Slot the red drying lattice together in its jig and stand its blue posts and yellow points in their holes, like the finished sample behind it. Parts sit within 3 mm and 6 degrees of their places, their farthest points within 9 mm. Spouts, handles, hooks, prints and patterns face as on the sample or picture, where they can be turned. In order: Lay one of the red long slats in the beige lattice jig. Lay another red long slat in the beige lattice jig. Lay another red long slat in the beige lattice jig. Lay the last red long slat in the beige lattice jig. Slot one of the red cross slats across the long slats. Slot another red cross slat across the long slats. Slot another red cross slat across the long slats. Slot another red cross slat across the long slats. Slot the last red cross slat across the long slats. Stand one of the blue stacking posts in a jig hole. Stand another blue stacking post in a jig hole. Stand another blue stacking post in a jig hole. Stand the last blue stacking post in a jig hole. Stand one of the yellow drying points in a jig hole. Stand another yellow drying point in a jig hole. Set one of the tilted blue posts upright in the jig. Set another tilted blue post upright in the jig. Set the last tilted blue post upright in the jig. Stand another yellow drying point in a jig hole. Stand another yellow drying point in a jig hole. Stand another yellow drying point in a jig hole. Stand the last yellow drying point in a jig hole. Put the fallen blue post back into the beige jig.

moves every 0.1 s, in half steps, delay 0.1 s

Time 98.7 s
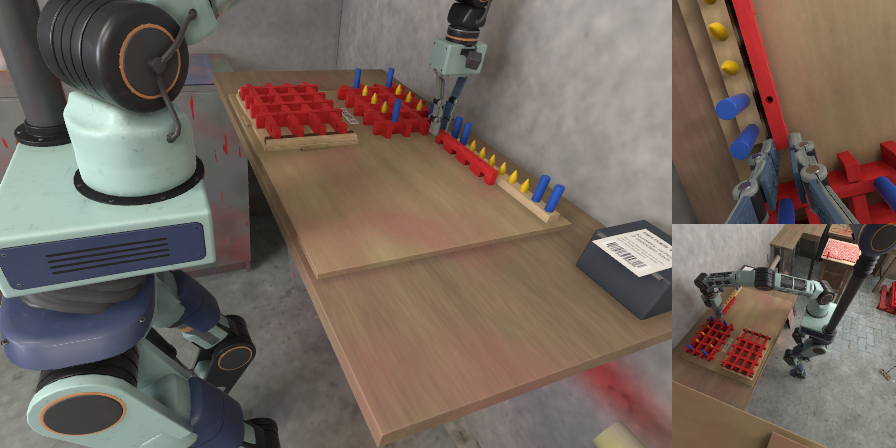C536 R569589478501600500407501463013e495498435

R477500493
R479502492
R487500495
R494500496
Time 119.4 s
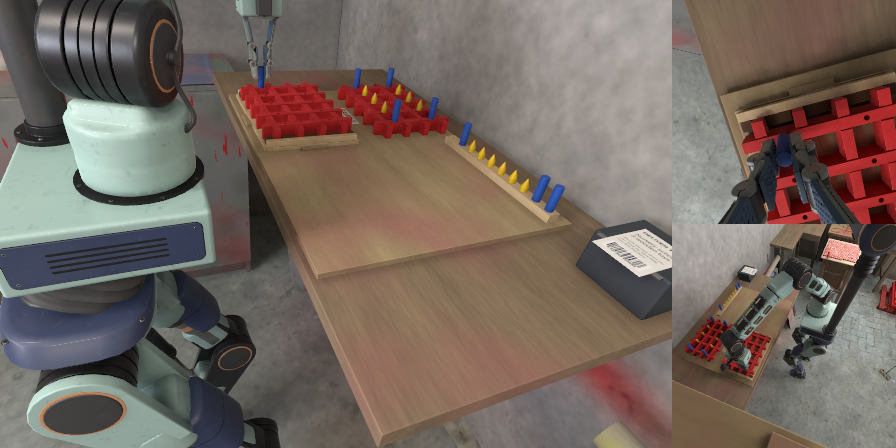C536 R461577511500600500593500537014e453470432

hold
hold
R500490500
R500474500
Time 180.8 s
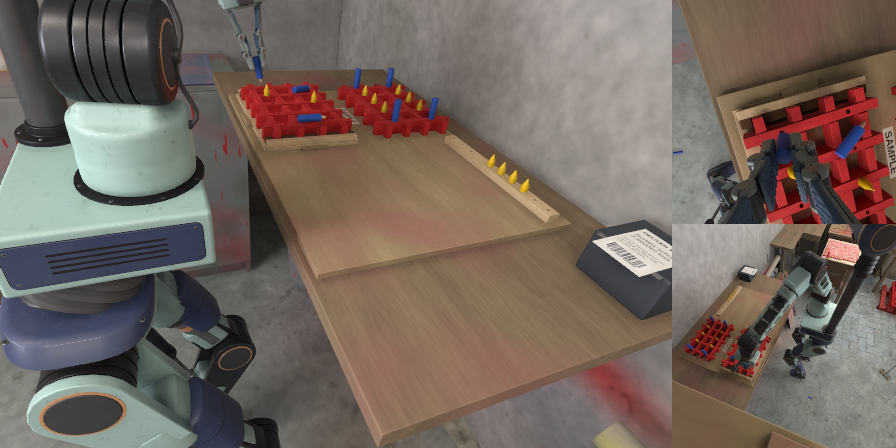C536 R459571510517598509591481537015e443463424

R515502509486502528500
R511502506490500522500
R505502502
hold
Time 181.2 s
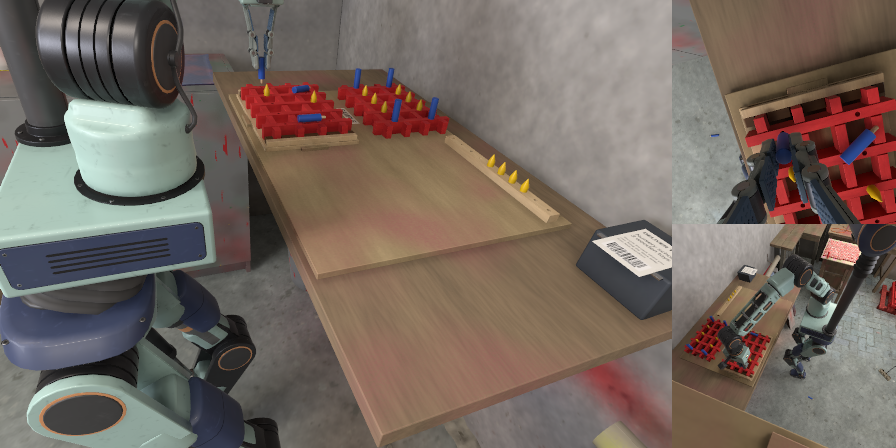C536 R462571512500600500593500537015e453469430

hold
hold
R500506500
R497512499
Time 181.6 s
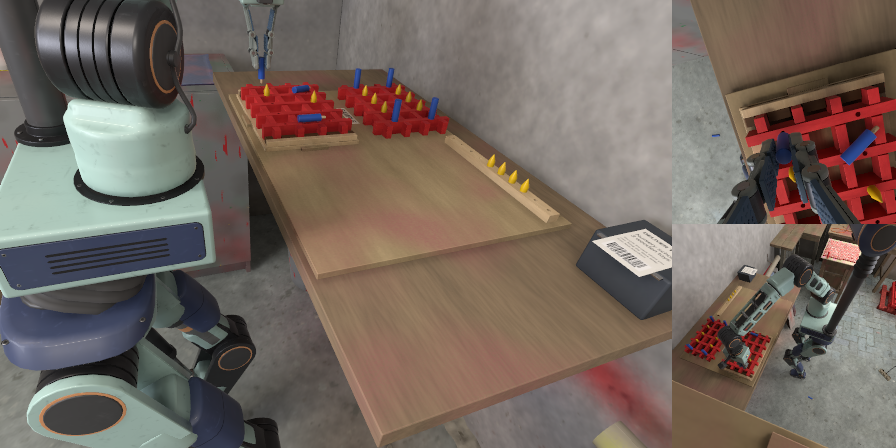C536 R462571512500600501593500537015e453469430

R498514501
R498512501
R500512500
R500514500
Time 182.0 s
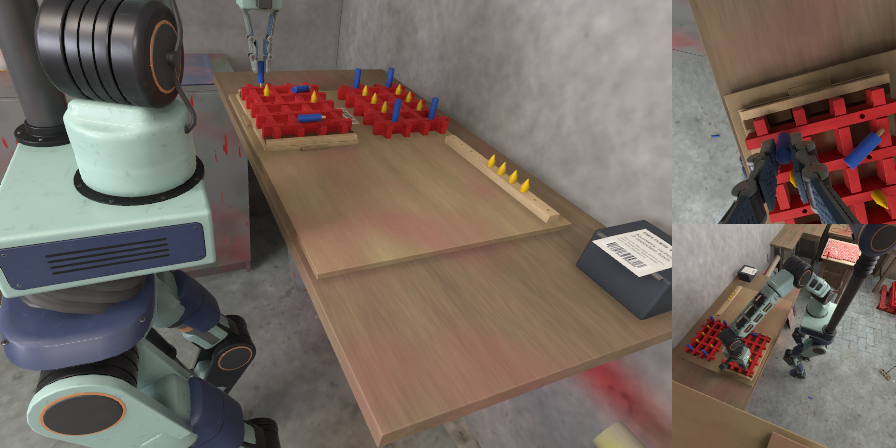C536 R461574511500600500593500537015e453469431

R500514500
R500514500
hold
R500504500
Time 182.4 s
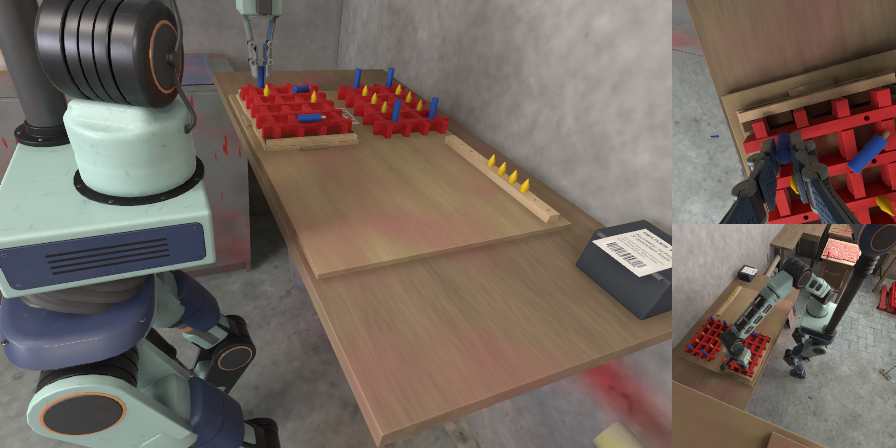C536 R461577511500600501593500537015e454470432

hold
hold
R500504500498500501515
hold
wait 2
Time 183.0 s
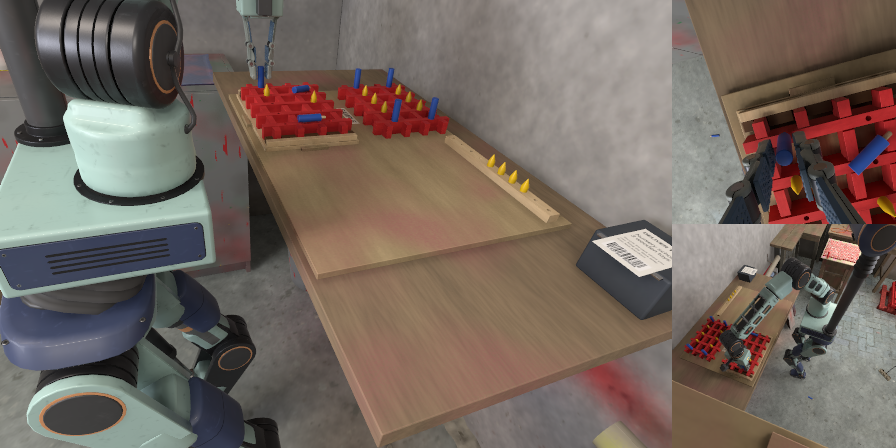C536 R461578511500600500593500537028e454471432

R500490500
R500474500
R500456500
R500446500502502499500
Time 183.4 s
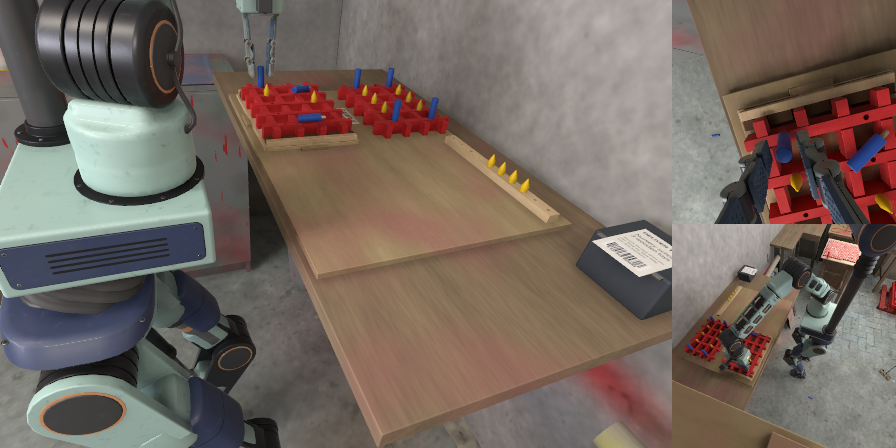C536 R461575511500600500593500537030e454470431

R506450499505508502500
R514460498513518505500
R520478496520524506500
R520494496522526506500e498466460
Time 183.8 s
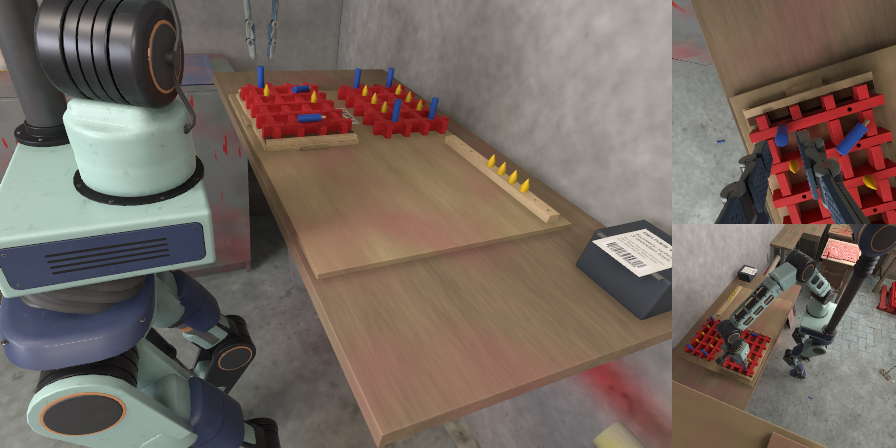C536 R463565511498600505595500531030e454465426

R518506496521526504500
R518510496521526504500
R521512497520528502500
R521510497522526501500
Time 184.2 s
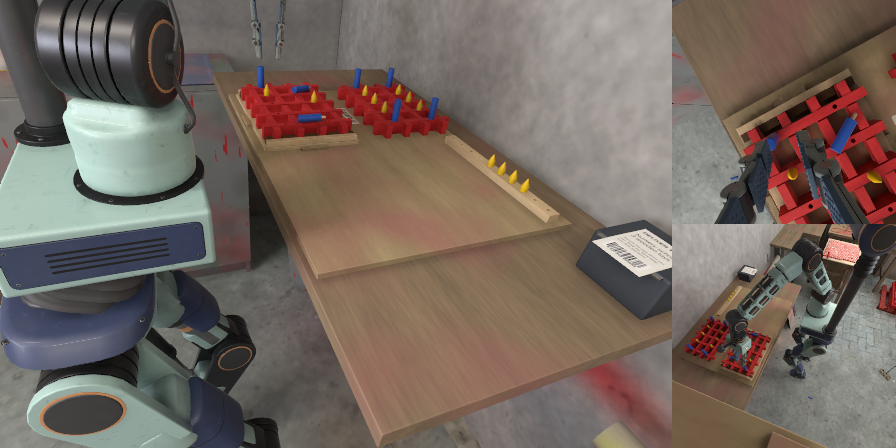C536 R467565511498597522599500511030e454458418

R518510496522526499500
R522510495522526499500
R521510497523526497500
R521512497522526495500
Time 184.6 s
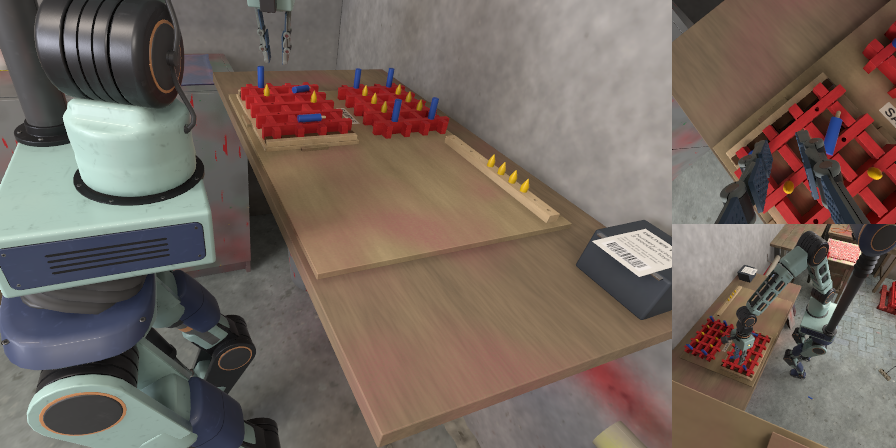C536 R472567510503593538600500491030e453454412

R518510496522526495500
R520510496522528495500
R520510496521528493500
R518510496520526491500
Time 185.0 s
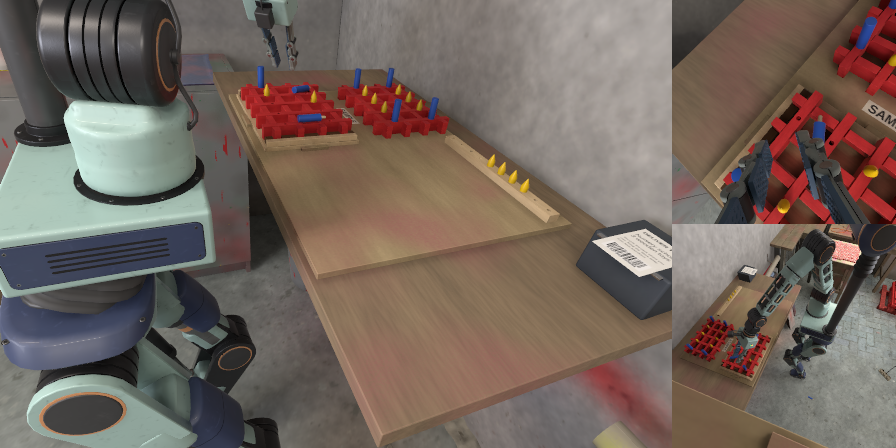C536 R476569509516585551596500470030e447453410

R520512496520526491500
R522512495519526489500
R521510497517526488500
R517510499515522489500
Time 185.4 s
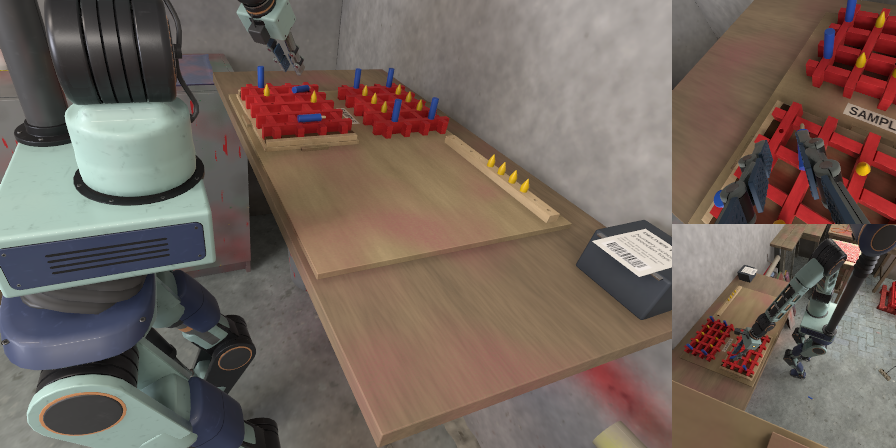C536 R481572508531575558588500452030e432456413

R513514499511518491500
R510516498508512494500
R504516498505506496500
R504512498
